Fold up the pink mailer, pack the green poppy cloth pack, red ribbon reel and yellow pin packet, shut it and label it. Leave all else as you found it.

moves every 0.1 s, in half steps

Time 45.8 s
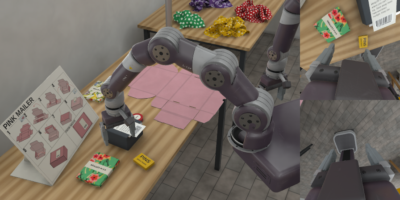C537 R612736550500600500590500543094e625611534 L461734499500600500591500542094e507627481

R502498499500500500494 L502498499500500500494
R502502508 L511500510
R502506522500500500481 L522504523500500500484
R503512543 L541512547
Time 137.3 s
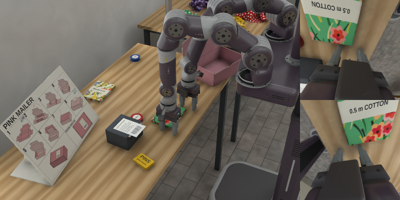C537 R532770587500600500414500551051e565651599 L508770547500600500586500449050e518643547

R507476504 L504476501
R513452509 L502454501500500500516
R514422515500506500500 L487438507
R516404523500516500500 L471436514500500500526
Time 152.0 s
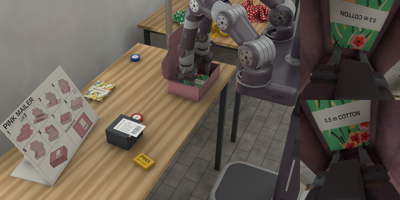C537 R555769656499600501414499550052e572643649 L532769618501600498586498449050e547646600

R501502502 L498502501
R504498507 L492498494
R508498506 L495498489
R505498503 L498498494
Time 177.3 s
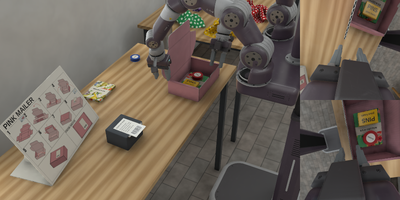C537 R570749641479591465414500551038e599630650 L503733599514596523592496462047e535624567

R502564499e498566501 L474502521e486510508
R502554499502500499494e499556498 L484500525502500499485e487514512
R502536499 L513498548504482491500e502512522
R502518499501502502472 L541498570504458484494
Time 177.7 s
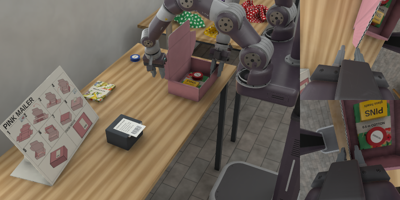C537 R570760641480591465414500551028e598641650 L499734604515596524593495462032e533627570

R502506499 L539498554501438481500
L525498525499424480500
R502502499 L521498501500418484500
L525498492501420487500
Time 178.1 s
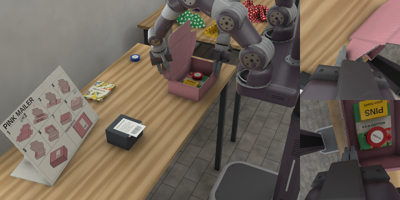C537 R570762641479591465414500551007e599642650 L506734613513594532597481516026e536625573

L529498492502424491500
L530498496504424493500
L531498500508426492500
L534498504511432493507
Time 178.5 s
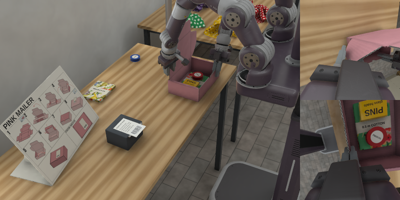C537 R570762641478591465414499551007e599642650 L512734612498592538572475564027e542620571

L539496517513456503500
L548498527515480511511
L549498537514494513500
L546500542509500512500
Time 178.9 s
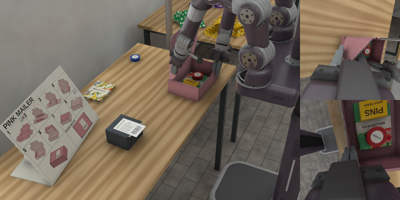C537 R570762641478591465415499552007e599642650 L521734617484588545559472576041e556622570

L536500544507504511500
L526498543504506509500
L518498545502510506500
L510498545497512505500
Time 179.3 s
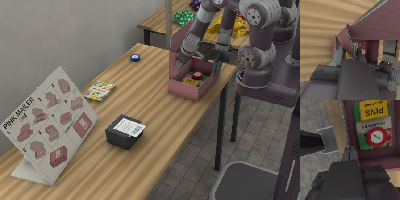C537 R570762641478591465415499553007e599642650 L526734626480586547564475573041e563626571

L497498544497512505500
L485500539497512503500
L476500529
L474498519
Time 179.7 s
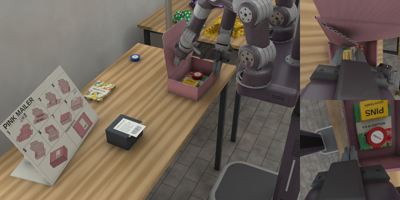C537 R570762641478591466415499553007e599642650 L524734634481587546570478568041e559626578

L480496511
L491498504
L496498501
hold
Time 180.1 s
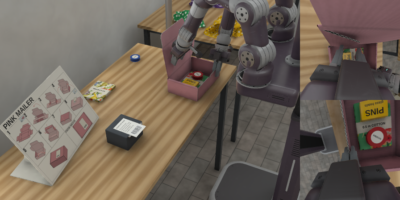C537 R570762641478591466415499553007e599642650 L521734636482586547570478568040e557626580

hold
L498498501
hold
L498500501
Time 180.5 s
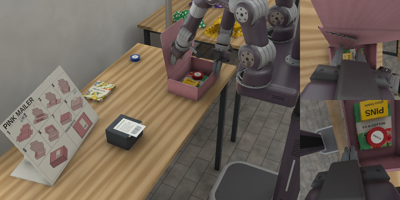C537 R570762641478591466415499553007e599642650 L521734636481586547570478568040e556626580

hold
L498498501
hold
L498498501
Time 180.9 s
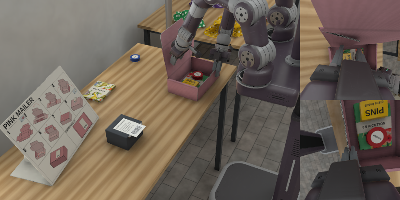C537 R570762641478591466415499553007e599642650 L520734636481586547570478568040e556626580

hold
hold
hold
L523498494498498492500
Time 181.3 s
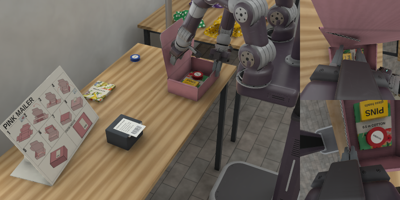C537 R570762641478591466415499553007e599642650 L520734636482587547570478568040e556626580

L546496486495496483500
L560496468486496477500
R503500497499496498523 L562498451477496475500
R504494499499500498500 L566502444473498474500
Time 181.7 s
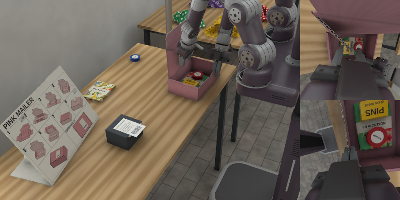C537 R570762641479591465415500552007e599642650 L532733629495593536563475573041e555618583

R504482499500502500533 L566504442473504476500
R502450499 L555506449483530490500
R503420505500502500536 L541508458495560505500
R511414534503502497500 L534512462504580514500
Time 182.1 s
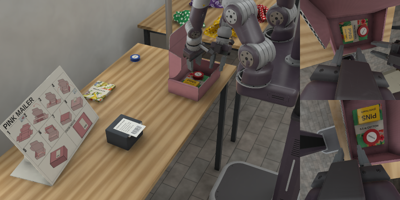C537 R571750642478592466416500554043e602634648 L542734620506596526581480554040e556615584

R515426573505502495500 L530516465508588516500
R517446605507504494500 L530520472512590515500
R517460624508504492505 L529526478517590516500
R501468630508506492500 L526534481520590515500
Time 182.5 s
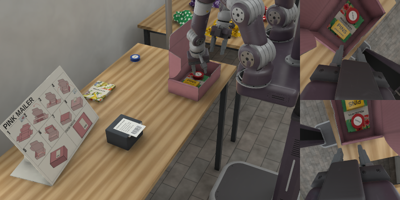C537 R574739665481594471418500557048e606624655 L548739615513594530599489492040e556618580

R477474628506508492500 L524542481522586515497
R447478615504510491500 L521556484519570511500
R427480600504510493497 L516572490517552508497
R424486573505510495500 L509578494509528504500
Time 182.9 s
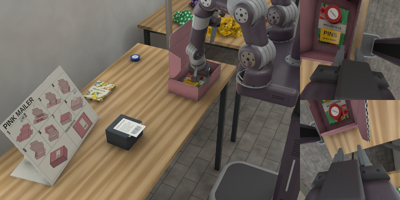C537 R564735686484595474421504561045e602627666 L552750613521592534586499450034e553631578

R430488543503512495487 L503572495502510501494
R440492484495526495500 L503548495
R445494440486544495494 L503524495501500502472
R464496441484562494500 L503508495
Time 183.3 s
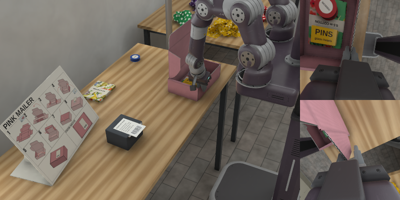C537 R549734684483595473438511578026e595630665 L552761613522591534584500446007e551641580

R485498467483576492500
R503500481485582491500
R514498484488580495500
R519498479489578499500
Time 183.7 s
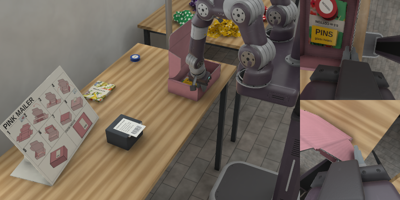C537 R550734680472593477492521597027e597627662 L552761613522591534584500445007e552641580

R518498475492576500500
R515498471492576502500e510486483 Le515508486
R512498468493570506507
R505498455501546510500
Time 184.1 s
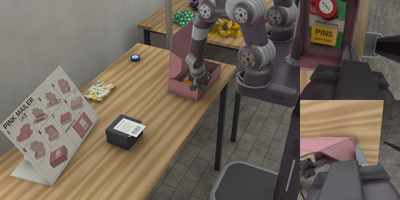C537 R553734674461592491541526587035e601621656 L552761613522591534584500445007e553642578

R496498445510520514505
R486498439515508511500
R481498441514502507500
R474498449510498506500
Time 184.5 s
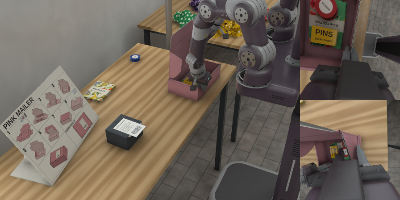C537 R550734662455589503544520587041e607623642 L552761613522591534584500446007e553642578

R471498458508494506500
R466498465505490503500
R461498471504488501500
R459498484504488499500
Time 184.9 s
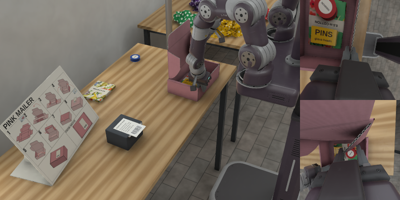C537 R543734656453588504539516591040e606625637 L552762612521591534585500447007e553642578

R460498496503488497500
R463498510
R469498516500496500500
R480496511
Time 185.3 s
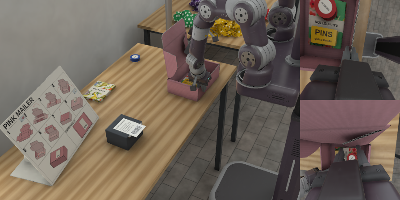C537 R535734658454589503535515593040e598625640 L552762612521591534584500447007e554642578

hold
R498498501
hold
R499498502
